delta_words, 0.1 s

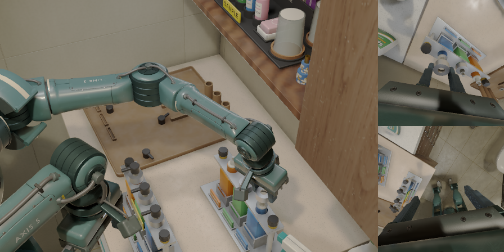R -161 710 472, 0 100 0, -39 0 -92, 110. L 156 881 737, 19 96 19, -71 0 70, 36. Base. Camera 1063, -1 67 74, 100 2 0

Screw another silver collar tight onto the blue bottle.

R right 0 L down 9 away 1 tipaway 0 close 10 B500500500
